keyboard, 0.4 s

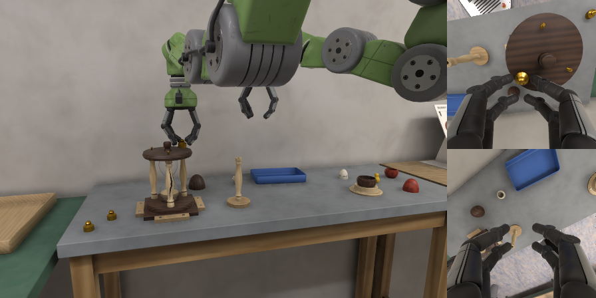R 109 72 919, 0 100 0, 96 0 -29, 37, tips 18 -27 147, 18 26 147, -18 26 147, -18 -26 147. L -122 141 853, 0 100 0, -100 0 -5, 27, tips 18 22 147, 18 -22 147, -18 -12 144, -18 12 144. Base. Camera 334, 0 20 98, 100 1 0

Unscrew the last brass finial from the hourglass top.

L> d13 s7 e49 index 0 2 0 middle 0 -3 1 ring 0 3 1
